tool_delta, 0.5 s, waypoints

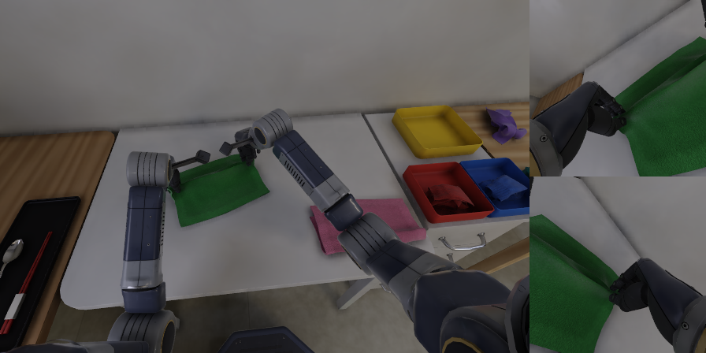R -55 559 508, -1 100 2, -50 -3 87, 1, tips 15 34 125, 22 50 126, 1 50 126, -13 47 122, -28 49 110. L -246 560 412, -1 100 2, 40 2 -92, 2, tips 15 -33 124, 21 -50 125, 3 -50 125, -12 -47 122, -28 -49 110. Base. Head -6 52. Camera 1369, 0 78 62, 100 0 0

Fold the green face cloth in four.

R500502432502500500499t504538481i496478489m504488494r500500500l500500500 L500499431498500500498t504463483i497521489m502510495r500500500l500500500 B500500500
